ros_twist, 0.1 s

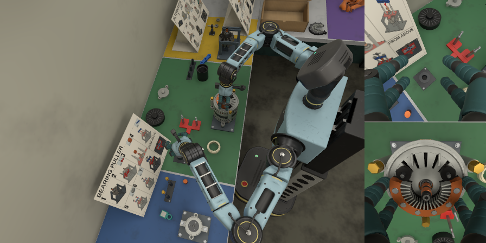R 405 -45 174, 0 0 -100, -28 96 0, 98, tips 19 -56 131, 19 58 131, -19 52 132, -19 -50 133. L 494 299 236, 61 -28 -74, -42 -91 0, 47, tips 19 32 131, 19 -32 131, -19 -32 131, -19 32 131. Base. Camera 168 585 1198, 32 -36 -88, -87 -48 -12

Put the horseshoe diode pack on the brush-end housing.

right_twist: {linear: {x: 0.000, y: 0.000, z: 0.006}, angular: {x: 0.00, y: 0.00, z: 0.00}}
right_gripper: {position: 0.112}
right_thumb: {thumb_x: 0.000, thumb_y: 0.000, thumb_z: 0.000}
right_index: {index_x: 0.000, index_y: -0.009, index_z: 0.001}
right_middle: {middle_x: 0.000, middle_y: 0.016, middle_z: -0.004}
right_ring: {ring_x: 0.000, ring_y: -0.017, ring_z: -0.004}
left_twist: {linear: {x: 0.000, y: 0.000, z: 0.000}, angular: {x: 0.00, y: 0.00, z: 0.00}}
left_gripper: {position: 0.047}
left_thumb: {thumb_x: 0.000, thumb_y: 0.000, thumb_z: 0.000}
left_index: {index_x: 0.000, index_y: 0.000, index_z: 0.000}
left_middle: {middle_x: 0.000, middle_y: 0.000, middle_z: 0.000}
left_ring: {ring_x: 0.000, ring_y: 0.000, ring_z: 0.000}
cmd_vel: {linear: {x: 0.000, y: 0.000}, angular: {z: 0.00}}
